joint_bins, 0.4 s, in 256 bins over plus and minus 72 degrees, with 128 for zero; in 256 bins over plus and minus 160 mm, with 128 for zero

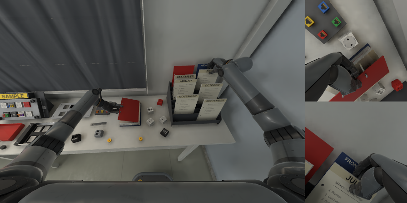R joints 32 54 -20 83 44 -42 19, 748 -403 310, 38 2 -92, 92 4 39, 15, tips 17 31 123, 25 63 124, 6 62 124, -14 63 121. L joints 26 40 -23 67 90 -75 89, 595 239 88, 5 -98 -18, -8 -18 98, 0, tips 17 -38 123, 24 -55 125, 6 -54 124, -13 -52 121. Torso joints 721. Base. Head 0 50. Camera 127 0 721, 64 0 -77, 0 -100 0

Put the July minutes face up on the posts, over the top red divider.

140 129 123 121 140 109 122 12 128 131 128 128 123 128 128 123 128 129 123 128 132 134 112 143 105 127 158 37 128 133 128 129 123 128 128 122 129 127 120 128 128 128 128 128 128 128
